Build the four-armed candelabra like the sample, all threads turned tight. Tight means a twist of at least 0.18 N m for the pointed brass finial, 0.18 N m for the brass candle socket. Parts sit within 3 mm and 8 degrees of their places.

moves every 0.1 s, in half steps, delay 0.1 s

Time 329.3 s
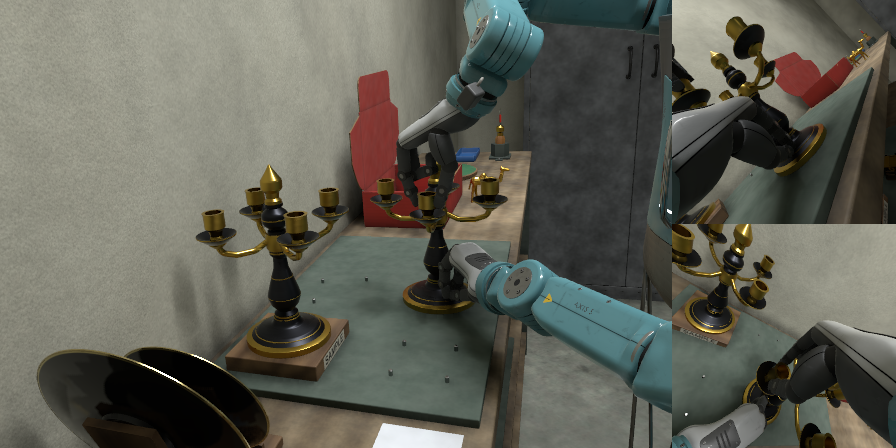C517 R526553439500600500426500567010t514529624i515563625m507544563e565485490 L537593446477576561527565429000t513455622i519448625m504449625e572560331

R500500500499538498500e493540475
R500500500500536500500t508529489m500501499e494536474
R500500500500522500500
hold
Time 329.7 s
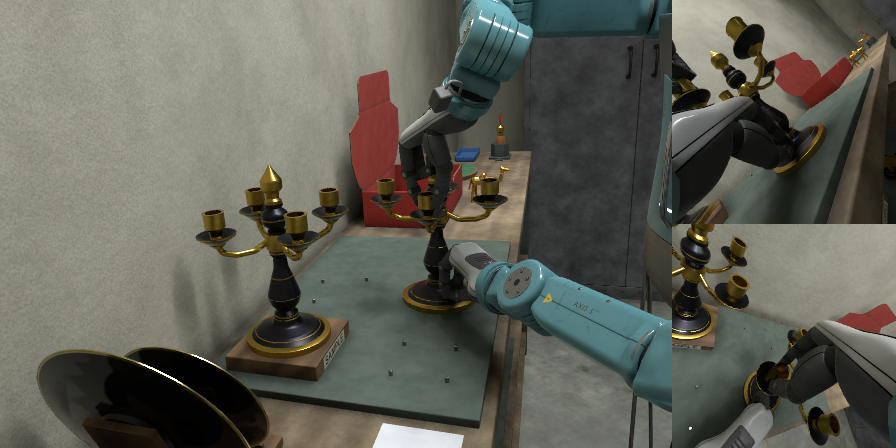C517 R526553439500600500445500584010t513529624i515563625m507545563e564493486 L537593446477576561527565429000t513455622i519448625m504449625e572559331

hold
R499500498499512498500
R499500498499524498500
R499500498499528498500
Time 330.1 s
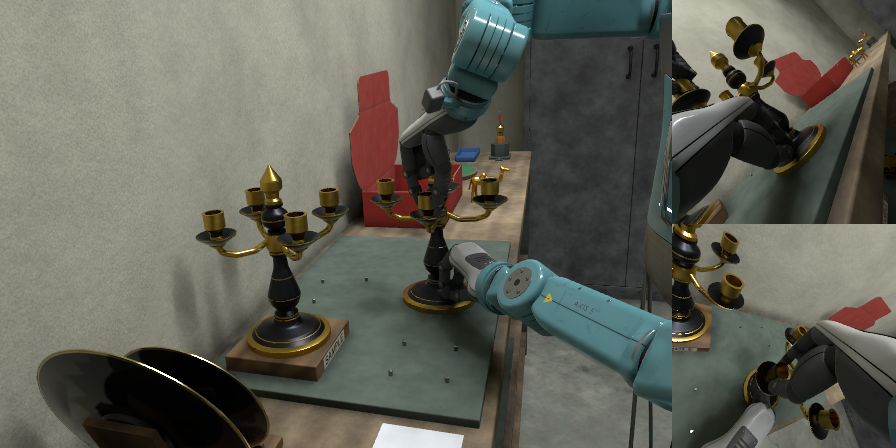C517 R526553439500600500454500589010t513529624i515563625m507545562e563495483 L537593446477576561527565429000t513455622i519448625m504449625e572559331

R499500498500526500500t509530488
R499500498500516500500
hold
R499500498499502498500
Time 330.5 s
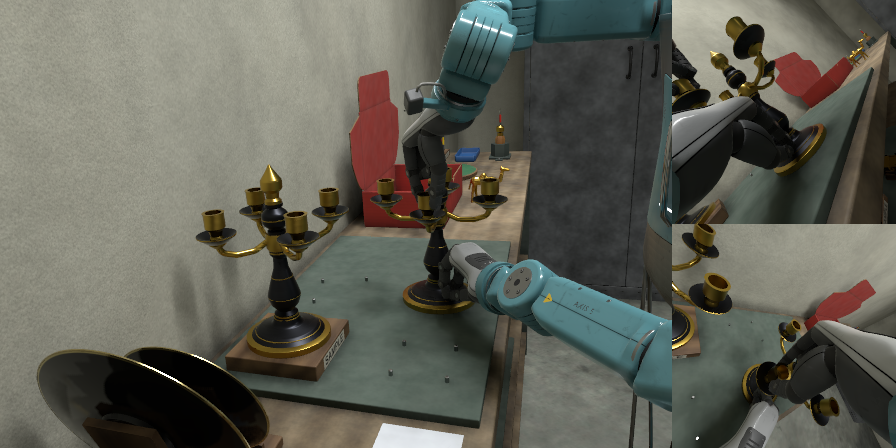C517 R526553439500600500465500594010t512529624i515563625m507545562e563496481 L537593446477576561527565429000t513455622i519448625m504449625e572559331

Rt511530488
hold
hold
R499500498500510500500
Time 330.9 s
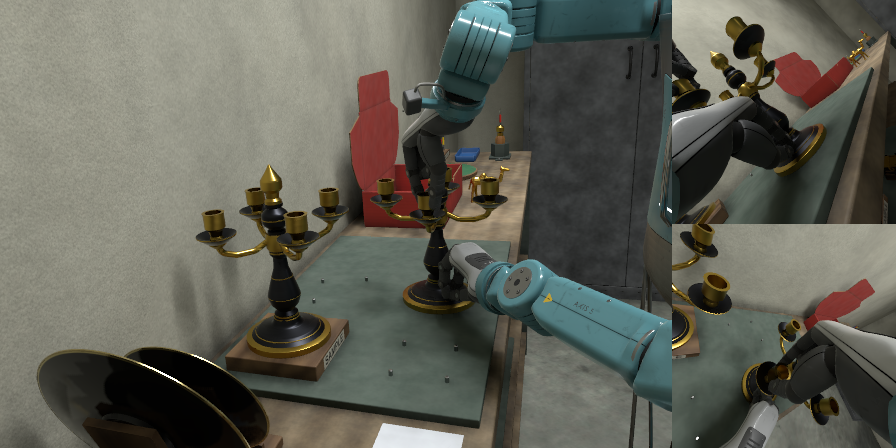C517 R526553439500600500465500594010t513529624i515563625m507545562e563496481 L537593446477576561527565429000t513455622i519448625m504449625e572559331

R499500498500520500500
R499500498497524499500
R499500498497522499500e500496483
R499500498500514500500
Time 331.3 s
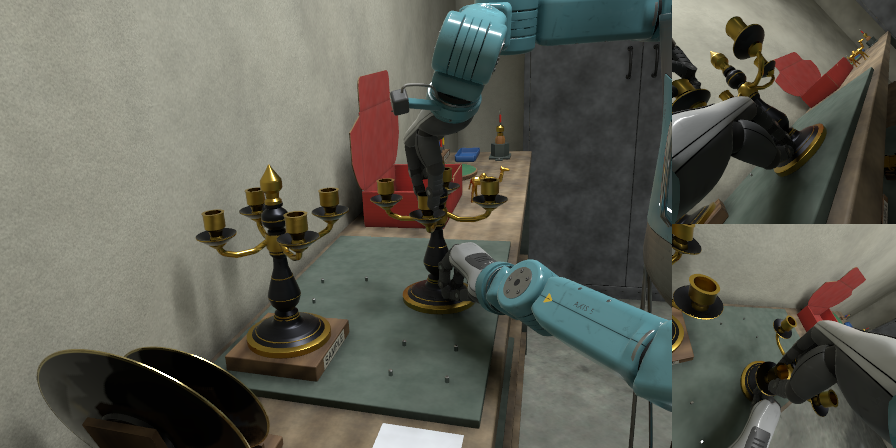C517 R526553439500600500478500598010t513529624i515563625m507545562e563497479 L537593446477576561526565429000t513455622i519448625m504449625e572559331

hold
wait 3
R499502498t506516496i502484495
R499502498497494499500t500499500i500499500
R499502498499460498500i500501500
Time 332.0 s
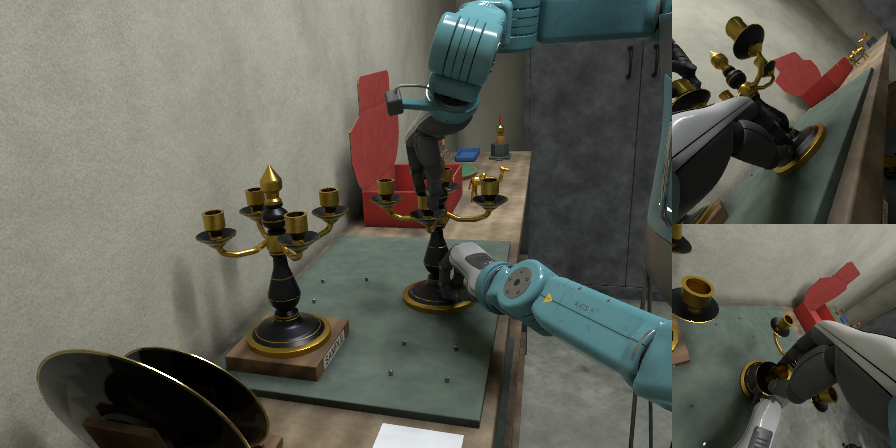C517 R526553439499600500481500598011t513528624i515563626m507545562e563496478 L537593446477576561527565429000t513455622i519448625m504449625e572559331

R500502500499424498500t500499500i500501500
R500502500499406498500t500498500i500501500e503490569
R498502501499404498500t500497500i500501500e508506581
R498502501499404498500t501496500i500503499m500499504
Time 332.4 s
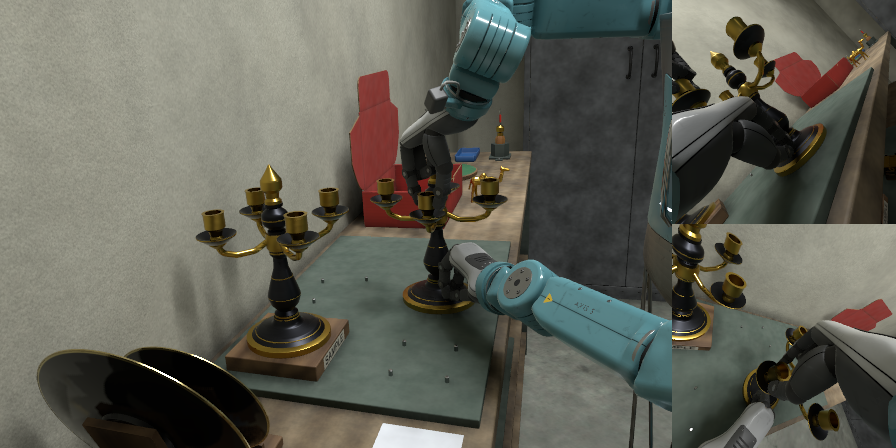C517 R527553438500600500433500574015t513526624i515567626m507545562e564495491 L537593446477576561526565429000t513455622i519449625m504449625e572559331

R499500503500404500500t502498500i501503499m500499506e518504585
R499500503500404500500m500500506
R498502501500406500500i500501500m499500506
R498502501499406498500m499499505
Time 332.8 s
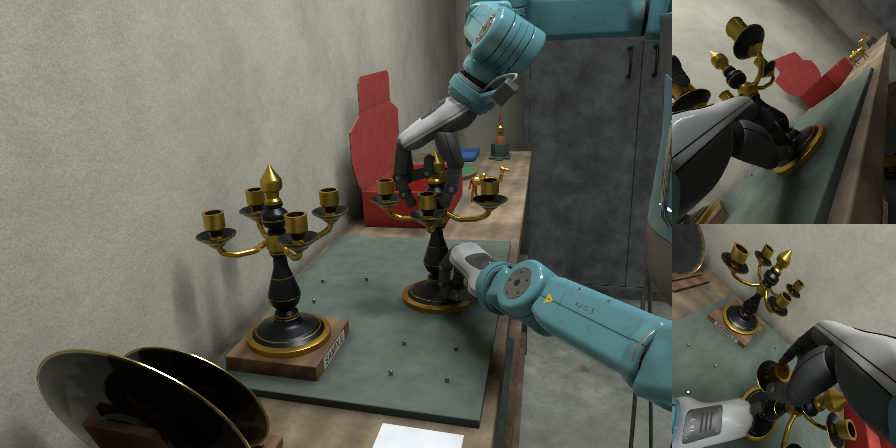C517 R527553438500600501401500513019t514524624i516570625m507545569e569495508 L537593446477576561526565429000t513455622i519449625m504449625e572559331

R499502503499404498500m500499504e531500569
R499500503497404499500m500500502
R496500501498410501500m500500502
R496498501498444501500
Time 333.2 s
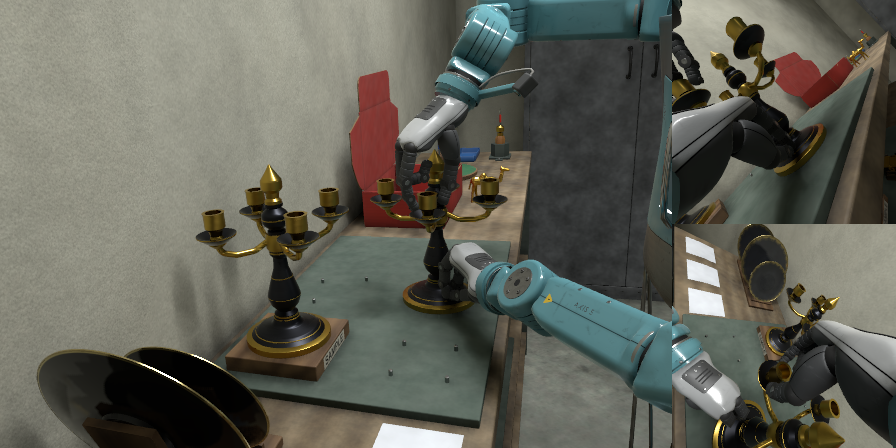C517 R527553438501600501412501453018t514524624i515570625m506543573e573496518 L537593446477576561526565429000t513455622i519449625m504449625e572560331

R496500501
R496502501500496500500
R498502501
hold
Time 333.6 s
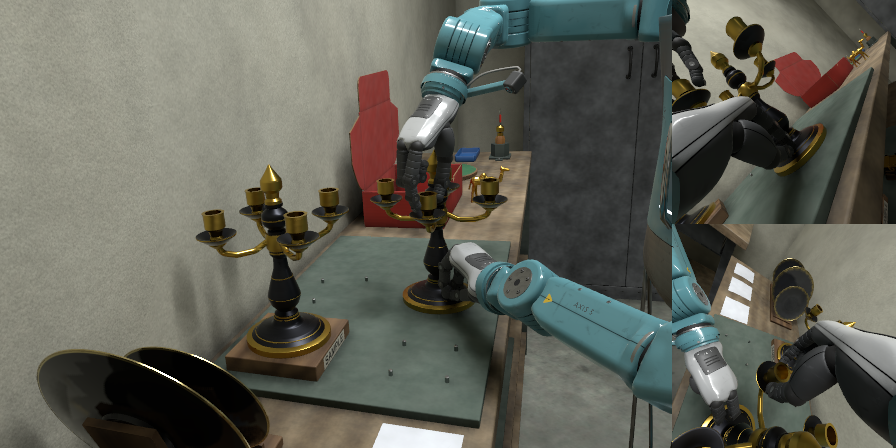C517 R526553438499600500427500432018t514524624i515570625m506543574e575496521 L537593446477576561526565429000t513455622i519449625m504449625e572560331

hold
hold
R498502501499502498500t501504500i500496500
hold
R500502500i500495500
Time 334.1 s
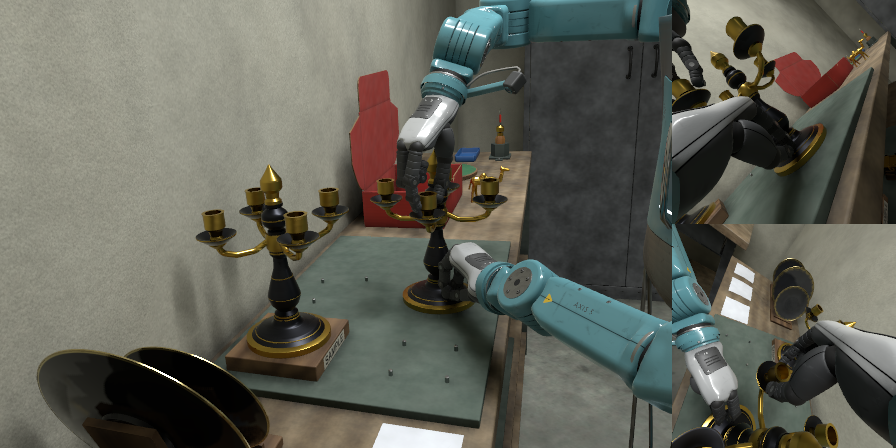C517 R527553438500600500426500433015t515526624i515568625m506543574e575496521 L537593446477576561527565429000t513455622i519449625m504449625e572560331

Rt500498500i500495500
R498500501500502500500i500495500
Rt501504499i501495498
R499502503500506500500t501517496i502484494m500500497
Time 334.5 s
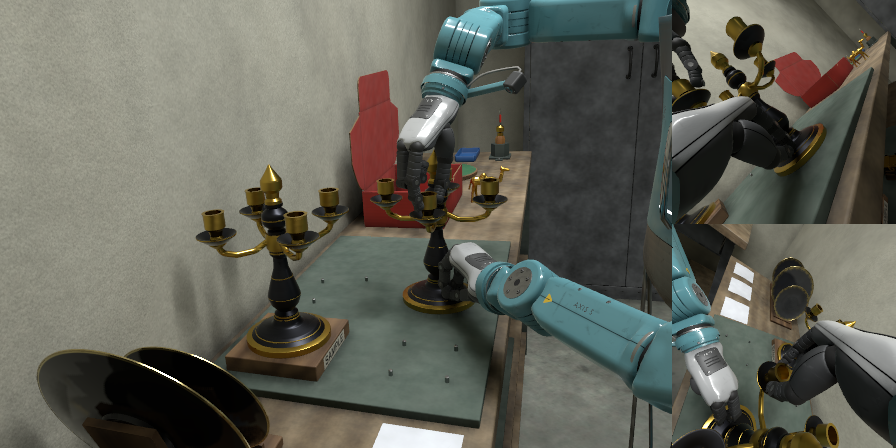C517 R527553438500600500426500433014t515525624i515565626m506543574e575496521 L537593446477576561527565429000t513455622i519449625m504449625e572560331

R499502503500508500500t502523494i503479492e499492496
R499500503500510500500m500500497
R499500503500510500500m500500497
R499500503500510500500t503523492i504476491m500500497
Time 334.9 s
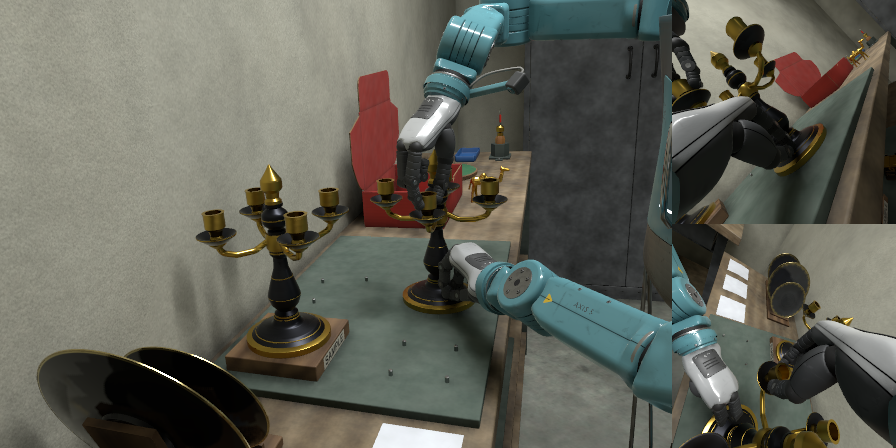C517 R527553438500600500421500438010t514529624i515564625m506544571e574495520 L537593446477576561526565429000t513455622i519449625m504449625e572560331

R498500501500510500500t504526491i505473489m500500497 L498520501
Rt505529489i506471487m500500497
Rm500500497
Rm500500497
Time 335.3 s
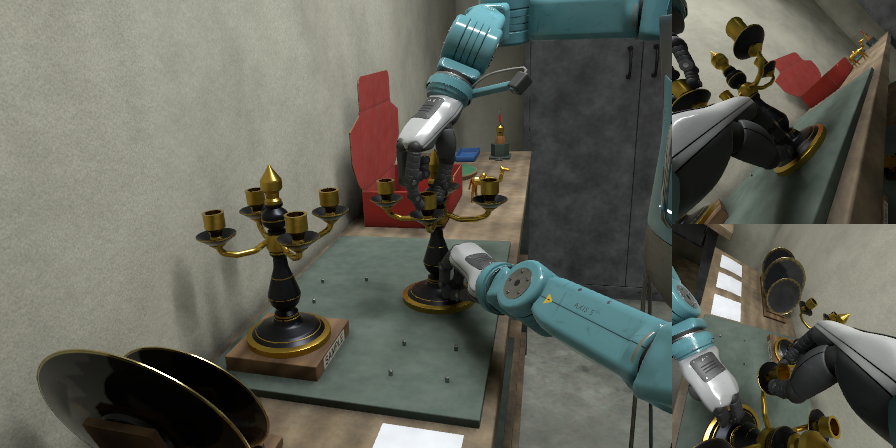C517 R527553438500600500419500442010t514529624i515563625m506544567e574495520 L537593446477576561526565429000t513455622i519449625m504449625e572560331

Rm500500497
R497500503500502500500
R497502503500508500500
R497502503500514500500m500501499
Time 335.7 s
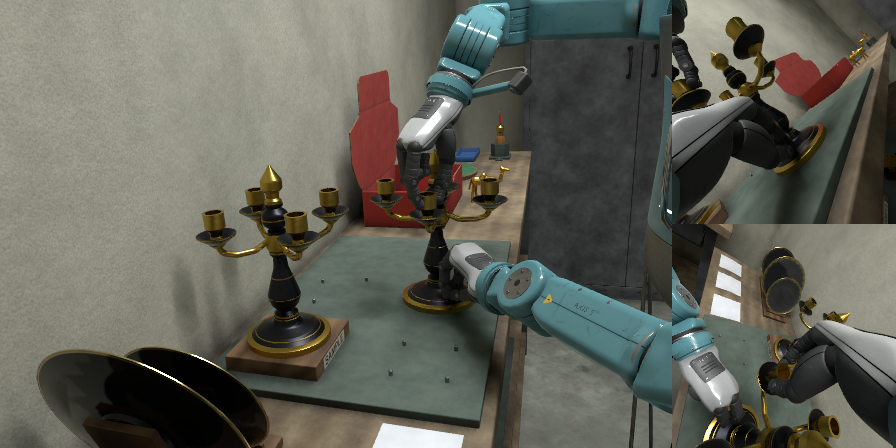C517 R527553438500600500417500444010t514529624i515563625m506544564e574495519 L537593446477576561526565429000t513455622i519449625m504449625e572560331

hold
hold
hold
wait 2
R498500505500510500500
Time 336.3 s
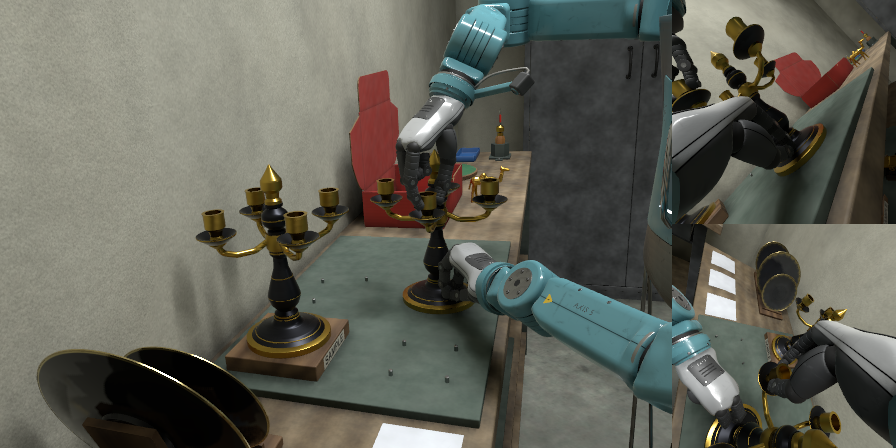C517 R527553438500600500415500447010t514529624i515563625m506545563e574495519 L537593446477576561526565429000t513455622i519449625m504449625e572560331

R498500505500520500500
R498500505500522500500
R498500505500520500500
R498500505502514499500
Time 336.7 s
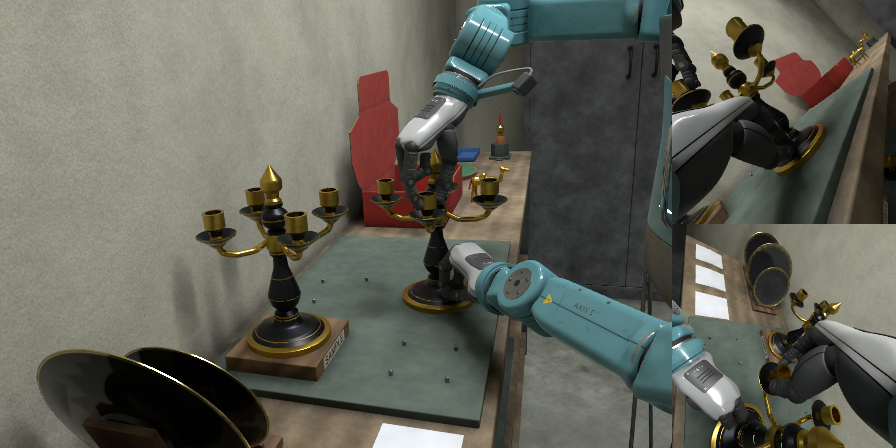C517 R527553438500600500410500457010t512529624i515563625m506545563e573496518 L537593446477576561526565429000t513455622i519449625m504449625e572560331

Rt508528489i505473488
hold
R497500508500502500500
hold
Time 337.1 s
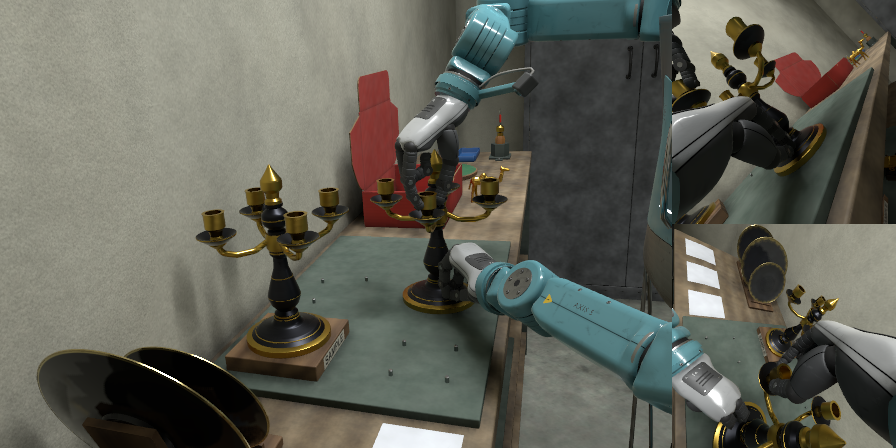C517 R527553438500600500408500461009t513530623i517563625m506545563e573496517 L537593446477576561526565429000t513455622i519449625m504449625e572560331

Ri503472487
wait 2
R497500503500510500500
R499500503500518500500t507528488
R499500503500522500500
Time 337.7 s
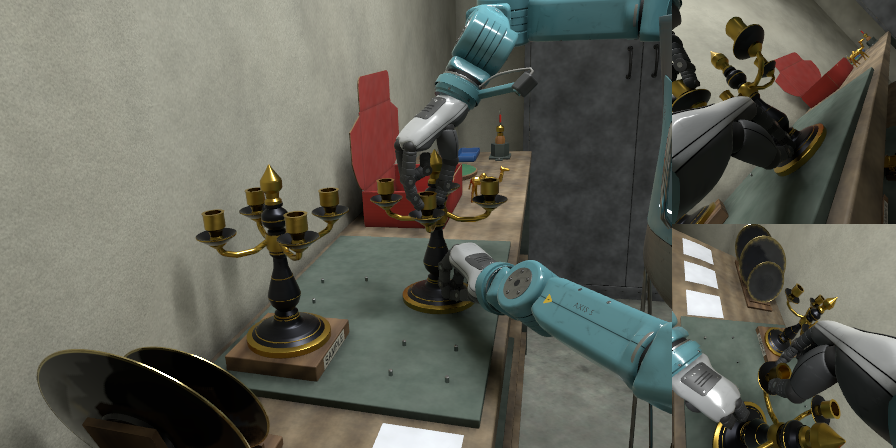C517 R527553438500600500406500465009t513530623i519563625m506545563e572496516 L537593446477576561526565429000t513455622i519449625m504449625e572560331

R497500503500520500500t509528488i502472487
R497500503500514500500
hold
Rt511528489i503473488
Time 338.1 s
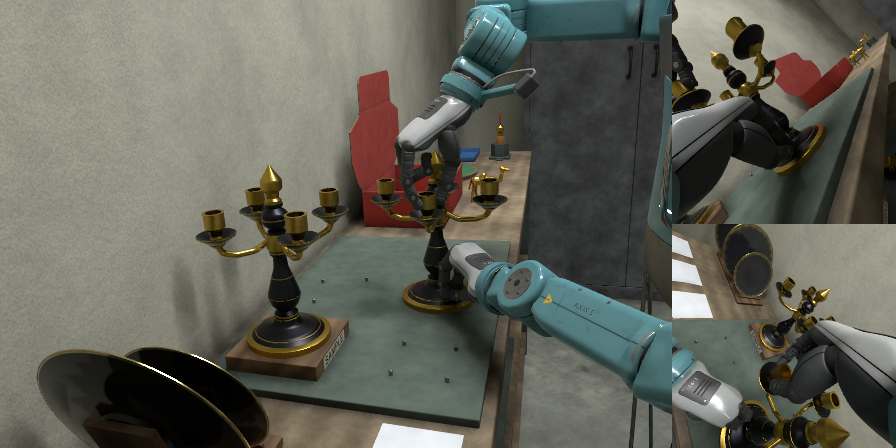C517 R527553438500600500403500476009t512530623i517563625m506545563e571496515 L537593446477576561526565429000t513455622i519449625m504449625e572560331

hold
hold
R498500501500500500500
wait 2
Rt512529488
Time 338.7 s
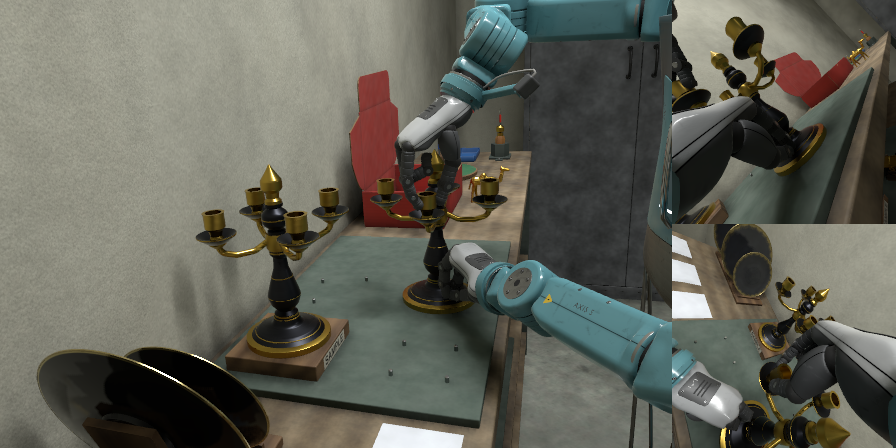C517 R527553438500600500403500475009t513530623i518563625m506545563e571496515 L537593446477576561526565429000t513455622i519449625m504449625e572560331

R499500503t508518495i501483494
R498500505501502497500t501503499i500497499
R497502508t494497500i500501500
Rt494496500i500502500
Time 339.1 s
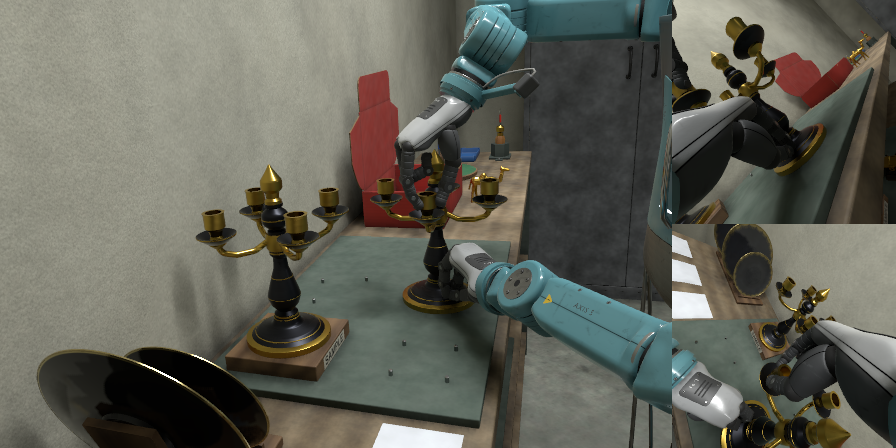C517 R527553438501600500403501476009t517530623i518564625m506545563e571496514 L537593446477576561526565429000t513455622i519449625m504449625e572560331

R498502507502484499500t495497500i500502500
R498502505502444499500t498497500i500502500
R499502503500414500500t500491500i500507500m500499503e521496537
R499500503498410501500t501491501i498511500m500499507e517488528
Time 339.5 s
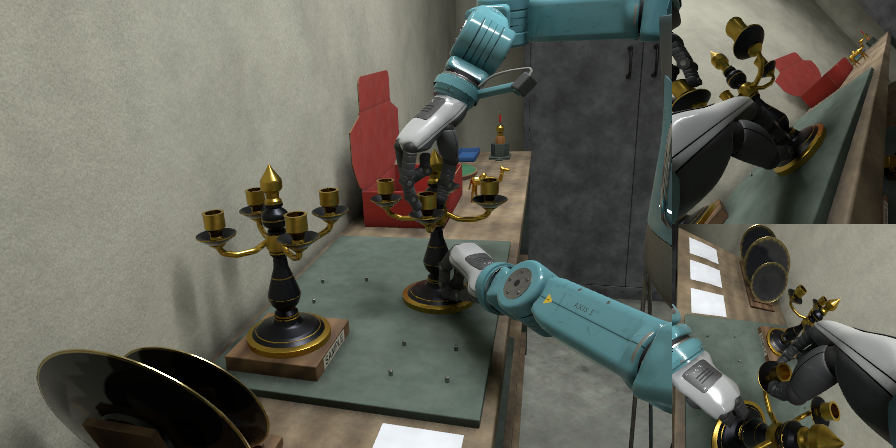C517 R527553438501600502417502444017t513525623i518568625m506544564e574496519 L537593446477576561526565429000t513455622i519449625m504449625e572560331

R496500501498416501500i498508500m500498507
R496500501500420500500t501498501i498503500m500500506
R498502501500420500500m500500504e491528488
R498500501499416498500t501500500m500501503
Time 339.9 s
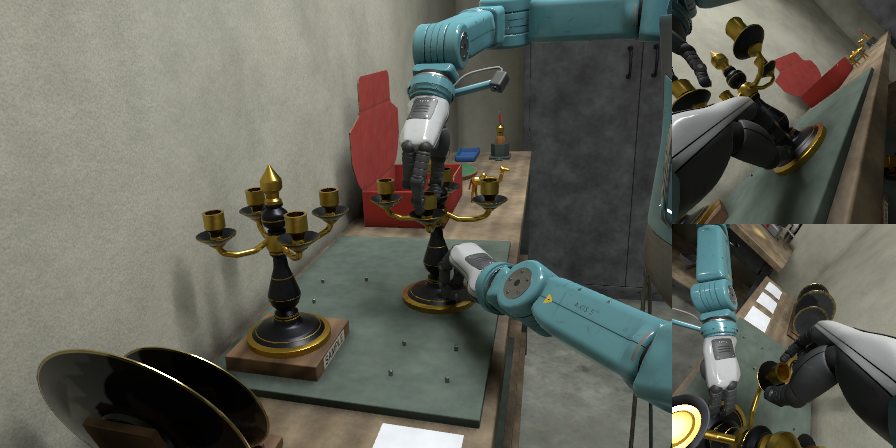C517 R527553439500600501463501407026t514518625i515576625m506543572e574498520 L537593446477576561526565429000t513455622i519449625m504449625e572560331

R498500501500406500500
R500502500500398500500m500500501e470530434
R500502500500396500500
R498496501500404500500
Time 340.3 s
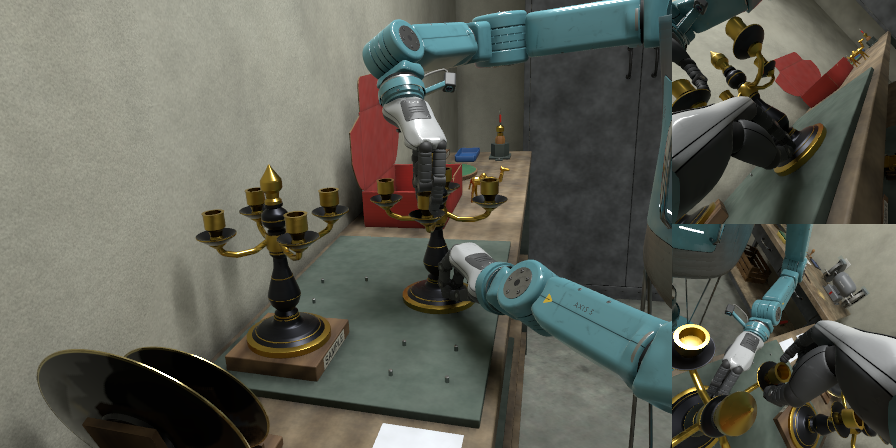C517 R527553438500600501524501403026t515518624i515576625m506543574e570504511 L537593446477576561526565429000t513455622i519449625m504449625e572560331

R498484505500440500500
R492472514
R479476540 Lm500507497
R468486562
